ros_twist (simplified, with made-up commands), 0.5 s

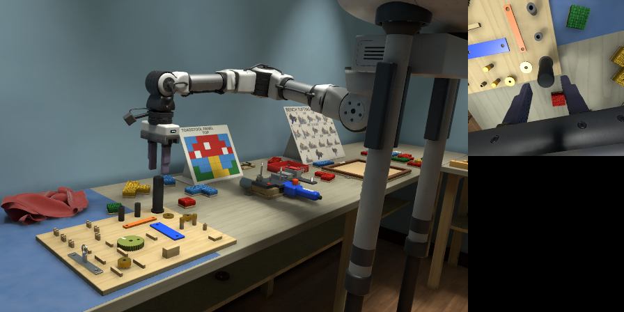R 622 368 139, 0 0 -100, 100 7 0, 44. Base. Camera -254 925 397, 71 -68 -20, -68 -73 7

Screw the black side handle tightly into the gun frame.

twist: {linear: {x: 0.000, y: -0.002, z: -0.068}, angular: {x: 0.00, y: 0.00, z: 0.00}}
gripper: {position: 0.044}
cmd_vel: {linear: {x: 0.000, y: 0.000}, angular: {z: 0.000}}
